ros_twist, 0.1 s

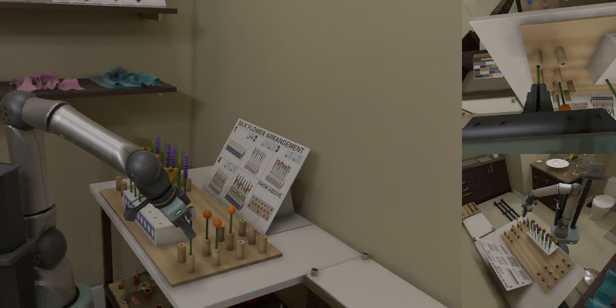R 58 -409 126, 37 -38 -85, 72 70 0, 3. Camera -920 -733 670, 93 21 -31, 24 -97 4

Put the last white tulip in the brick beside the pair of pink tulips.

twist: {linear: {x: 0.030, y: 0.034, z: 0.103}, angular: {x: 0.00, y: 0.00, z: 0.00}}
gripper: {position: 0.000}
